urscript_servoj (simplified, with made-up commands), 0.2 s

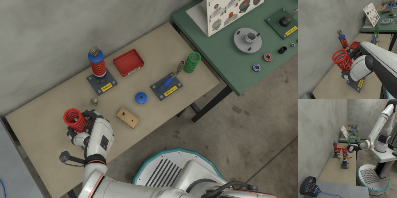R joints -25 10 135 113 -59 39, 601 35 238, 76 4 -64, -2 -100 -9, 26, tips 21 35 176, 21 100 178, 9 64 89, -14 61 79, -31 59 73. Torso joints 531. Camera 343 91 1092, 11 -31 -94, -82 -56 9
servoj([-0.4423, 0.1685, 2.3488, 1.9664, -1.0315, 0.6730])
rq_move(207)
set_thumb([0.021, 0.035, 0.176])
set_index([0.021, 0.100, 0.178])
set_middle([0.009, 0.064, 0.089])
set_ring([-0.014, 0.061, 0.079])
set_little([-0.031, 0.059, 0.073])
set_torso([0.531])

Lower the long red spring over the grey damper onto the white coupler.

servoj([-0.4441, 0.2458, 2.3541, 1.8964, -1.0256, 0.7771])
rq_move(235)
set_thumb([0.023, 0.048, 0.173])
set_index([0.023, 0.086, 0.175])
set_little([-0.030, 0.059, 0.073])
